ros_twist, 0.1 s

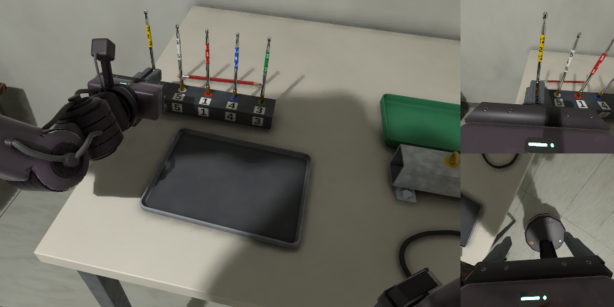R 369 71 185, 0 0 -100, 0 -100 0, 110. L 355 649 64, 59 77 -26, 80 -61 0, 6. Camera 248 114 441, 30 60 -74, 91 -42 3

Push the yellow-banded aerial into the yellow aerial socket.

right_twist: {linear: {x: 0.000, y: 0.000, z: 0.000}, angular: {x: 0.00, y: 0.00, z: 0.00}}
right_gripper: {position: 0.110}
left_twist: {linear: {x: -0.001, y: 0.001, z: -0.012}, angular: {x: 0.00, y: 0.00, z: 0.00}}
left_gripper: {position: 0.000}
